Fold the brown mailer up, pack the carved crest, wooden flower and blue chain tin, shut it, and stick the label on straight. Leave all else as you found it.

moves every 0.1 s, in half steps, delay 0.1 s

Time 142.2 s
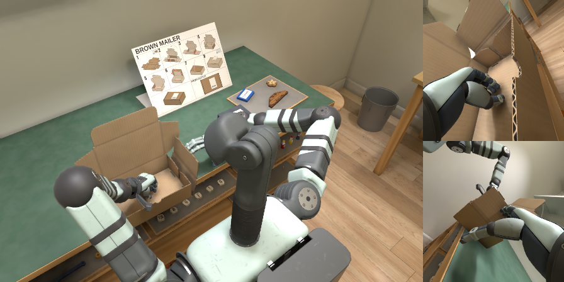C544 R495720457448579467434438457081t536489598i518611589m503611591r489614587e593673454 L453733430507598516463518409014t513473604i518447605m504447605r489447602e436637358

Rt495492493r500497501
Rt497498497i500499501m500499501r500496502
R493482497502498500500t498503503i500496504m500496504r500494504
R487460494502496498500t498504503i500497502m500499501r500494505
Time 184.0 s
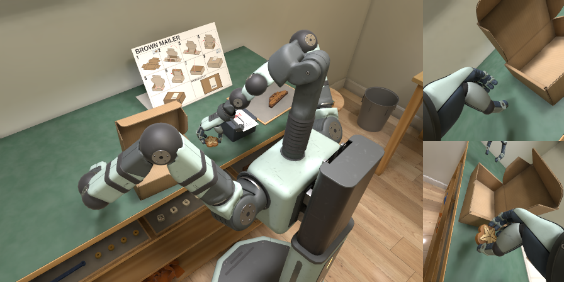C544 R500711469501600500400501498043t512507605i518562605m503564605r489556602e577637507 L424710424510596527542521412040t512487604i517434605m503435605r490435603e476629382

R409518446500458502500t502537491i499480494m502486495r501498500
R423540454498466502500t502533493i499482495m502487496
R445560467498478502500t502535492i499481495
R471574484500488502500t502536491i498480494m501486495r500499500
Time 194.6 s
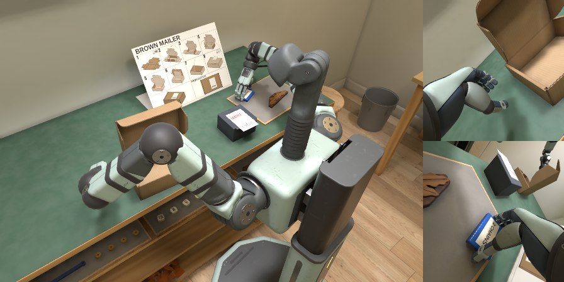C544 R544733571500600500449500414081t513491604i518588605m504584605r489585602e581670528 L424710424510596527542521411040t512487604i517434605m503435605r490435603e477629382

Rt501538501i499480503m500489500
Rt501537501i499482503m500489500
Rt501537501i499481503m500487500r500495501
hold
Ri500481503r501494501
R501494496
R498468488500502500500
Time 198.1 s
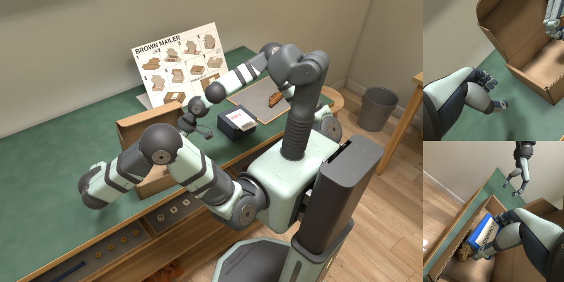C544 R470713451501600500409501459077t512495605i518585606m504583606r489584603e551642493 L423710424510596527542521411040t512487604i517434605m503435605r490435603e477629382

R438550464498496502500
R465568481500498502500
R487576494
R500566500
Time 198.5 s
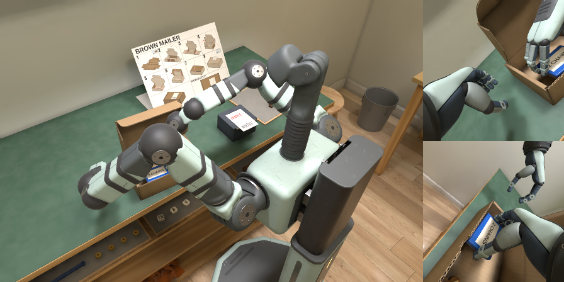C544 R456724442501600500410500456077t512495605i518585606m504583606r489584603e537652484 L423710424510596527542521411040t512487604i517434605m503435605r490435603e477629382

R502546502
R504522499
R504506499
hold
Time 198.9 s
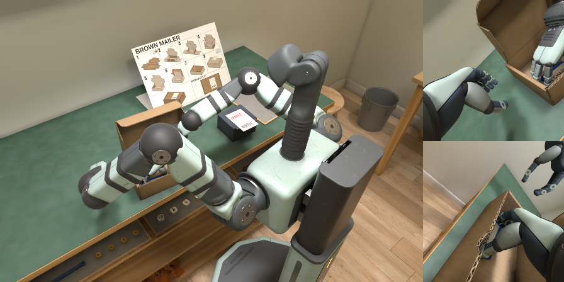C544 R455734442500600500410500456077t512495605i518585606m504583606r489584603e534657484 L424710424510596527542521411040t512487604i517434605m503435605r490435603e477629382

hold
Rt500517502i499491502m500494500r500497500
Rt501500500i500501500m500500501r500500501
Rt500499500m500501500r500501500
Rr500501500
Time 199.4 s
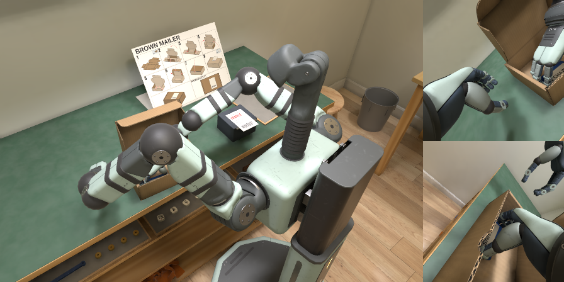C544 R455734442500600500410500456080t513493604i518586605m504585606r489585603e534657484 L424710424510596527542521411040t512487604i517434605m503435605r490435603e477629382

Ri500501500m500501500r500501500
Rt500501500m500501500r500502500
Rt500497499i500505498m500505500r500505499
R502500500i500504498r500504499
hold
Ri501500500m500503500
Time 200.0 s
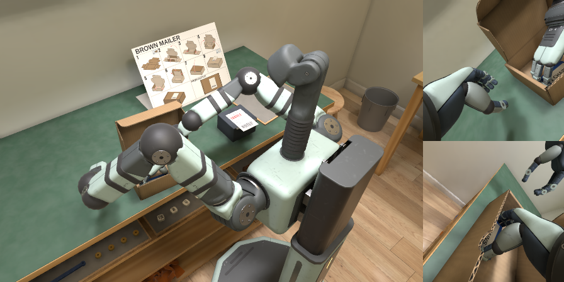C544 R456734442500600500410500456081t512491604i518590604m504588606r489589602e534657484 L424710424510596527542521411040t512487604i517434605m503435605r490435603e477629382

Ri500498501
hold
R504482501t500503501m500496499r500496500
R504452501500502500500t500504501i500496501m500494499r500495500
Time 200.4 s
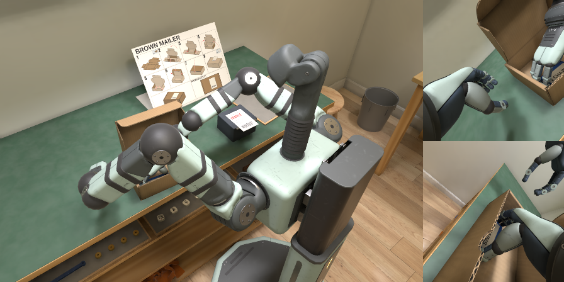C544 R455734442500600500410500456081t512489603i518589604m504590606r489590602e534657484 L424710424510596527542521411040t512487604i517434605m503435605r490435603e477629382

R508424503500508500500t500504501i500493501r500495500
R513410506500516500500i500492501m500495500r500495500
R526416514500522500500t500504500m500495500r500496500e535452503
R546432526500526500500t500505501i500499500m500498500e543456518
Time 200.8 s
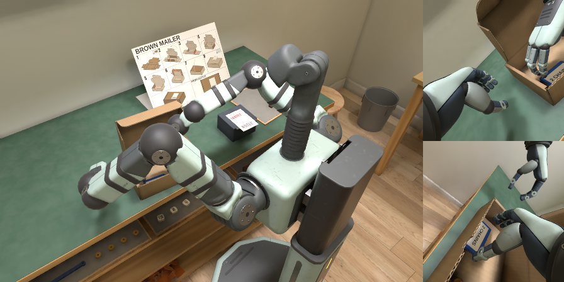C544 R457721443500600500408500461078t513493604i518582605m504584605r489584602e539649484 L424710424510596527542521411040t512487604i517434605m503435605r490435603e477629382

R566458537500528500500t500513502i500495501m500497501
R583480547500528500500t500502500i499500500m500499500
R592492551500528498500i500501500
R594496553500528498500i500502500
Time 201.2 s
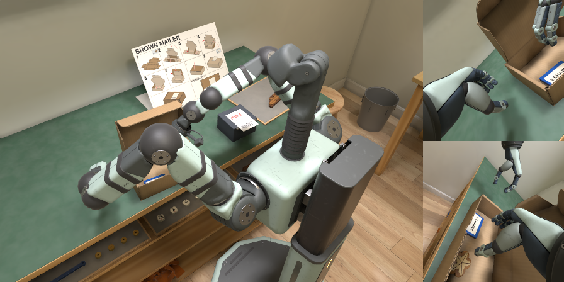C544 R469711450499600500402499480065t513502606i518578606m504581605r489581602e550640490 L424710424510596527542521411040t512487604i517434605m503435605r490435603e477629382

R594496553502528500500
R594496553502528500500e569482533
R594496553500528498500
R594496553500528498500
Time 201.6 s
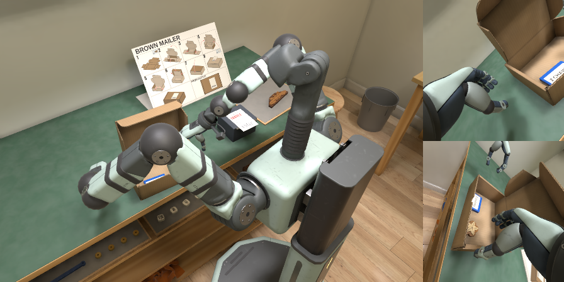C544 R489710462499600500400499501070t513498604i518581606m504580605r489581602e566634498 L424710424510596527542521411040t512487604i517434605m503435605r490435603e477629382

R589494560500526498500
R579488574500520500500
R573484587502514500500
R571484589502512498500e601530542
